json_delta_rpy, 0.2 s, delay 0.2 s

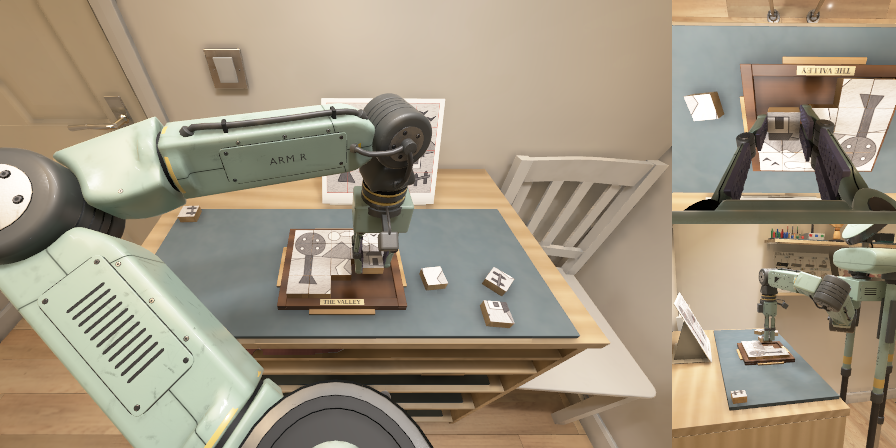R 540 -69 78, 0 0 -100, 0 100 0, 39. Base. Head 0 45. Camera 238 0 467, 71 0 -70, 0 -100 0

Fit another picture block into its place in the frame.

{"arm": {"position": {"x": 0.2, "y": -0.1, "z": -9.1}, "grip": 0.25}}
